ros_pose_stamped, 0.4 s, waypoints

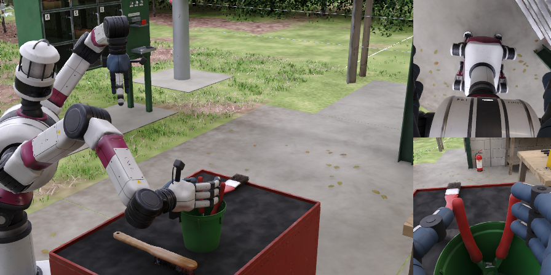R 664 -501 164, 71 70 -12, 70 -71 1, 61, tips 0 -40 144, 23 38 146, 0 39 147, -23 39 147. L 458 35 276, 0 0 -100, 0 -100 0, 126, tips 0 76 145, 23 -74 147, 0 -74 147, -23 -74 147. Camera 472 -1798 777, 14 93 -34, 99 -16 -1
right_pose: {position: {x: 0.6643, y: -0.5011, z: 0.1642}, orientation: {x: -0.690, y: -0.287, z: -0.617, w: 0.247}}
right_gripper: {position: 0.0611}
right_thumb: {thumb_x: 0.0000, thumb_y: -0.0399, thumb_z: 0.1444}
right_index: {index_x: 0.0230, index_y: 0.0377, index_z: 0.1464}
right_middle: {middle_x: 0.0000, middle_y: 0.0389, middle_z: 0.1470}
right_ring: {ring_x: -0.0230, ring_y: 0.0392, ring_z: 0.1468}
left_pose: {position: {x: 0.4576, y: 0.0349, z: 0.2755}, orientation: {x: 1.000, y: 0.000, z: 0.000, w: 0.000}}
left_gripper: {position: 0.1261}
left_thumb: {thumb_x: 0.0000, thumb_y: 0.0757, thumb_z: 0.1449}
left_index: {index_x: 0.0230, index_y: -0.0741, index_z: 0.1465}
left_middle: {middle_x: 0.0000, middle_y: -0.0741, middle_z: 0.1465}
left_ring: {ring_x: -0.0230, ring_y: -0.0741, ring_z: 0.1465}

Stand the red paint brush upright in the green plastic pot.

right_pose: {position: {x: 0.6183, y: -0.4898, z: 0.2140}, orientation: {x: -0.678, y: -0.298, z: -0.646, w: 0.183}}
right_gripper: {position: 0.0617}
right_thumb: {thumb_x: 0.0000, thumb_y: -0.0404, thumb_z: 0.1445}
right_index: {index_x: 0.0230, index_y: 0.0382, index_z: 0.1464}
right_middle: {middle_x: 0.0000, middle_y: 0.0394, middle_z: 0.1462}
right_ring: {ring_x: -0.0230, ring_y: 0.0378, ring_z: 0.1469}
left_pose: {position: {x: 0.4568, y: 0.0349, z: 0.2762}, orientation: {x: 1.000, y: 0.000, z: 0.000, w: 0.000}}
